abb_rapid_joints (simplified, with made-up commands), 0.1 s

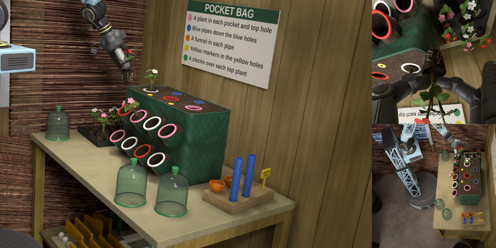R joints 41 23 30 137 65 -27 -131, 601 -210 366, 45 -37 -82, 70 71 6, 7, tips 0 -17 158, 30 104 173, 0 13 160, -30 103 173. Torso joints 610. Camera -953 -1412 682, 84 47 -27, 52 -85 11
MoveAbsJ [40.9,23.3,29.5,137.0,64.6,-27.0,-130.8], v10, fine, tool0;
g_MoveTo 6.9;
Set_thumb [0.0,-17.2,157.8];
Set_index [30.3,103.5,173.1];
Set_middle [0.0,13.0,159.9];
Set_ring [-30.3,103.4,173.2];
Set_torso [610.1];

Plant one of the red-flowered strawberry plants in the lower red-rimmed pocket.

MoveAbsJ [47.1,20.1,28.2,139.5,53.9,-22.7,-127.7], v400, fine, tool0;
g_MoveTo 0.0;
Set_thumb [0.0,-14.9,156.4];
Set_index [30.3,109.0,169.7];
Set_middle [0.0,7.0,156.8];
Set_ring [-30.3,109.1,169.4];
